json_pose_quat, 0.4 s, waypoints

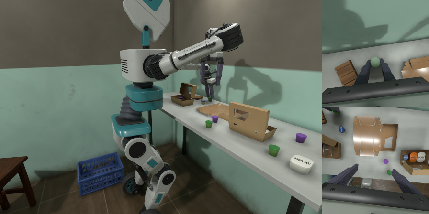R 398 -188 233, 0 0 -100, 0 -100 0, 128. L 664 97 42, 26 1 -97, 5 -100 0, 36. Base. Camera -257 -946 390, 38 87 -31, 91 -41 -1
{"right": {"position": [0.398, -0.188, 0.233], "rotation": [0.000, -1.000, 0.000, 0.000], "gripper": 0.128}, "left": {"position": [0.664, 0.097, 0.042], "rotation": [0.004, -0.991, -0.022, -0.130], "gripper": 0.036}, "base": [0.000, 0.000, 0.000]}

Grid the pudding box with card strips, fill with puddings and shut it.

{"left": {"position": [0.655, 0.098, 0.081], "gripper": 0.034}}
